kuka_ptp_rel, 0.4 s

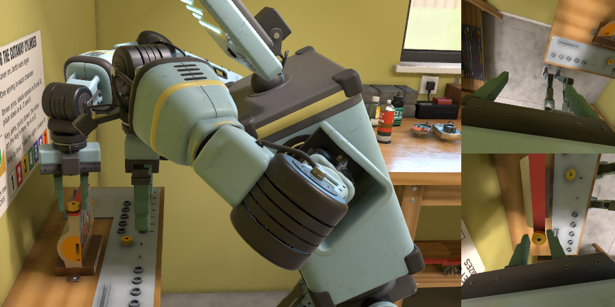R joints 143 -5 -112 70 -57 78 146, 507 82 161, 2 2 -100, -98 -19 -2, 33. L joints 156 67 -95 124 120 -106 61, 352 307 267, 1 0 -100, 0 -100 0, 110. Torso joints 409. Base. Camera 310 1020 608, -12 -93 -34, -99 11 4

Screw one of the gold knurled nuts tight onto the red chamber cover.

R: PTP_REL {A1 -3.16, A2 1.01, A3 4.79, A4 0.18, A5 -5.37, A6 3.14, A7 -34.17}
